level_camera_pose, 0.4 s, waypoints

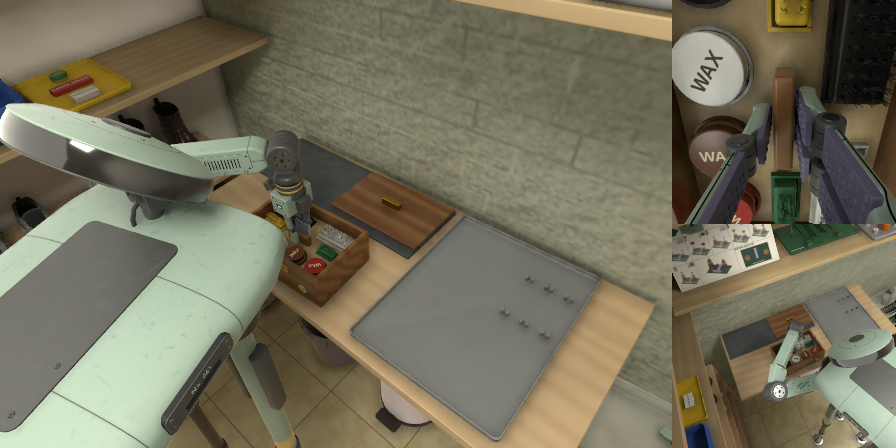R -158 777 796, 0 100 0, 64 0 77, 18. Base. Camera 864, -6 69 73, 100 8 0
R461694449500600500564500577018 B500500500

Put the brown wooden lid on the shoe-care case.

R461692449500600500564500577029
